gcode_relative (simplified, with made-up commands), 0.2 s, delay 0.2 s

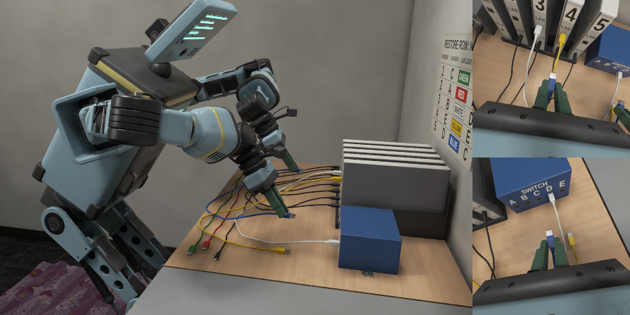R 558 -244 90, 57 -5 -82, -8 -100 0, 13. L 557 -39 144, 57 7 -82, 11 -99 -2, 13. Base. Camera 684 -1249 509, -23 94 -27, 97 24 1

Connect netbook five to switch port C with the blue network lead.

T1 G91 G1 X27.2 Y1.3 Z-14.7 A0.0 B0.1 C1.1 S0.0
T2 G91 G1 X26.6 Y-11.7 Z-5.8 A-0.2 B-0.2 C-1.1 S0.0
